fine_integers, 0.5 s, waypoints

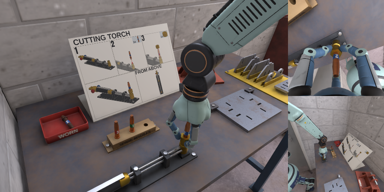R 317 173 77, 0 0 -100, -68 -73 0, 23, tips 0 -19 146, 17 10 146, -16 10 146. Base. Camera -10 422 497, 77 -28 -58, -32 -95 2
31698,17339,7654,-29240,11448,55,2252,0,-1925,14568,1712,983,14565,-1618,952,14584,0,0,0

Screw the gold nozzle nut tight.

31706,17362,7703,-30400,7901,57,2724,0,-2265,14583,2017,1182,14573,-1917,1096,14600,-53,-34,1
